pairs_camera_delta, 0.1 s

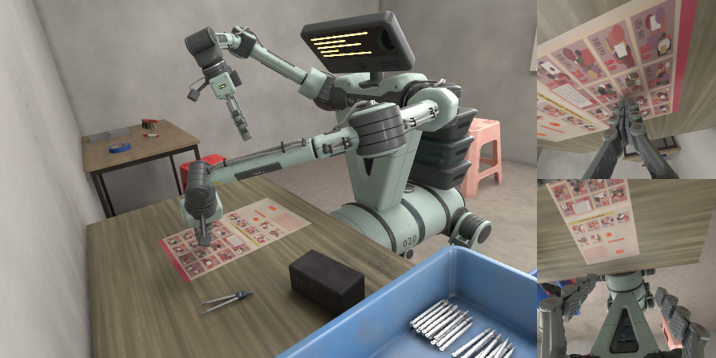R -64 -132 905, 40 81 43, -14 -41 90, 98. L -164 147 840, -12 59 80, -91 26 -33, 0. Camera 454, -13 -92 -38

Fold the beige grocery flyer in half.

R: position x=+23 y=+1 z=+46 rotation rx=+5.9 ry=+12.7 rz=-3.6 grip=-4 | L: position x=+16 y=-3 z=+9 rotation rx=+0.0 ry=+0.2 rz=-0.3
